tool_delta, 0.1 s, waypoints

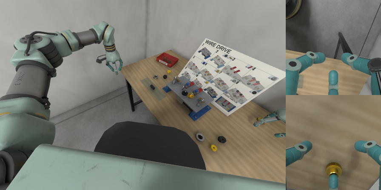R 659 503 173, 0 100 0, -38 0 92, 82, tips 0 -50 147, 43 25 147, -41 24 147. L -187 430 540, -1 100 0, -96 -1 26, 33, tips 0 24 146, 21 -13 147, -21 -12 147. Base. Camera 541, 0 80 60, 100 0 0

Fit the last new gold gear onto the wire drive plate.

R497501486500499500477t500517500i485492500m501499500 L500501501501500499501t500500500i500500499m500500500 B500500500
